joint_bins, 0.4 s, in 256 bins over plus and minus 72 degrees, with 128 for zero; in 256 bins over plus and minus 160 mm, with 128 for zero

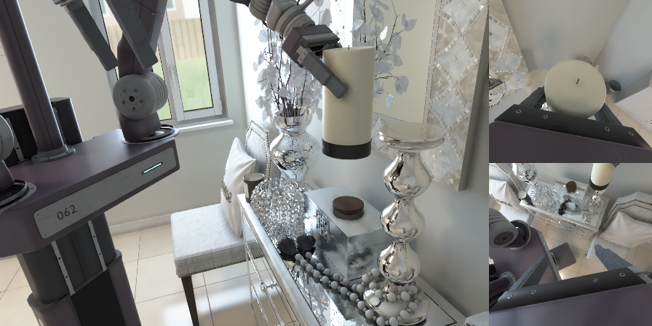R joints -27 -14 100 15 82 128, 272 -8 655, 9 32 -94, 98 -21 2, 110. L joints 22 11 109 60 32 99, 552 262 566, 73 -19 -66, -25 -97 1, 87. Torso joints 915. Camera 698 -363 672, -50 78 -37, 86 51 -10

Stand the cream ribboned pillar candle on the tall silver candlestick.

128 128 128 128 128 128 255 126 127 118 110 130 152 167 128
